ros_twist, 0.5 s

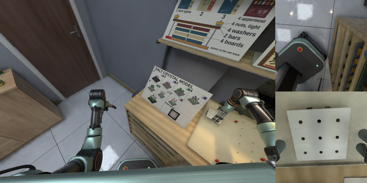R 425 -612 827, 0 0 -100, -71 71 0, 108, tips 0 -63 145, 12 62 147, -12 62 147. L 475 213 806, 0 0 -100, 73 -68 0, 126, tips 0 75 145, 12 -74 147, -12 -74 147. Base. Camera 131 -5 1459, 65 -3 -76, -4 -100 0

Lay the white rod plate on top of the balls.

right_twist: {linear: {x: 0.001, y: 0.000, z: -0.039}, angular: {x: 0.00, y: 0.00, z: 0.00}}
right_gripper: {position: 0.099}
right_thumb: {thumb_x: 0.000, thumb_y: 0.005, thumb_z: -0.002}
right_index: {index_x: 0.000, index_y: -0.008, index_z: -0.002}
right_middle: {middle_x: 0.000, middle_y: -0.009, middle_z: -0.002}
left_twist: {linear: {x: 0.000, y: 0.000, z: 0.000}, angular: {x: 0.00, y: 0.00, z: 0.00}}
left_gripper: {position: 0.126}
left_thumb: {thumb_x: 0.000, thumb_y: 0.000, thumb_z: 0.000}
left_index: {index_x: 0.000, index_y: 0.000, index_z: 0.000}
left_middle: {middle_x: 0.000, middle_y: 0.000, middle_z: 0.000}
cmd_vel: {linear: {x: 0.000, y: 0.000}, angular: {z: 0.000}}
